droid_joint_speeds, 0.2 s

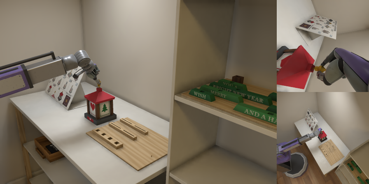R joints -4 102 141 38 -67 -102, 765 160 1034, 60 1 -80, 0 100 0, 2, tips 16 31 122, 15 64 122, 7 33 70, -8 29 64, -17 31 56. Torso joints 578. Base. Camera 371 -1199 1494, 41 84 -35, 90 -43 1

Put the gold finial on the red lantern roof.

[0.00, -0.02, -0.003, 0.01, 0.01, -0.02, 1.00, 0.000, 0.000, 0.000, 0.000, 0.000, 0.000, 0.000, 0.000, 0.000, 0.000, 0.000, 0.000, 0.000, 0.000, 0.000, 0.000, 0.000, 0.000, 0.00]
